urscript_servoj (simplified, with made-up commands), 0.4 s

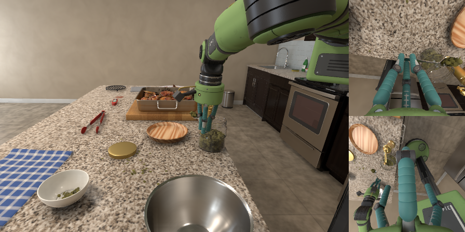R joints 108 15 -79 94 -71 104 -97, 413 1 404, 0 0 -100, 0 -100 0, 102. L joints 102 89 -120 133 75 -73 -47, 325 334 153, 6 -2 -100, 100 -5 7, 15. Torso joints 918. Camera 17 795 403, 65 -67 -36, -72 -69 1
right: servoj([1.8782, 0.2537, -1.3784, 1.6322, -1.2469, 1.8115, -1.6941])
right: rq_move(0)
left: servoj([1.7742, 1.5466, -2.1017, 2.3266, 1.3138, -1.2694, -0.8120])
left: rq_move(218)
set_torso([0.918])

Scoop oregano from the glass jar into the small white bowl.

left: servoj([1.7751, 1.6975, -2.0192, 2.0914, 1.3840, -1.3093, -1.0473])
left: rq_move(255)
